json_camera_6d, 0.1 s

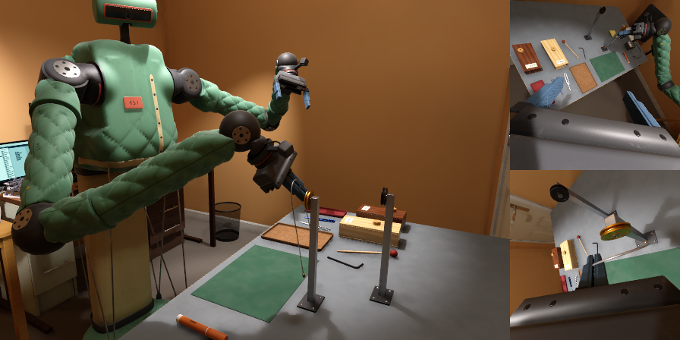R 111 56 791, 69 66 30, -42 70 -58, 1. L 139 -251 1251, 6 82 -57, -91 -19 -36, 110. Camera 467, 0 -98 -22
{"right": {"position": [0.111, 0.056, 0.791], "rotation": [0.594, -0.275, -0.756, -0.418, 0.697, -0.582], "gripper": 0.001}, "left": {"position": [0.139, -0.251, 1.251], "rotation": [0.407, -0.540, -0.736, -0.912, -0.190, -0.365], "gripper": 0.110}}

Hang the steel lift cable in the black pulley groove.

{"right": {"position": [0.105, 0.054, 0.796], "rotation": [0.592, -0.275, -0.757, -0.414, 0.703, -0.579], "gripper": 0.004}, "left": {"position": [0.139, -0.251, 1.251], "rotation": [0.406, -0.541, -0.737, -0.912, -0.189, -0.365], "gripper": 0.110}}
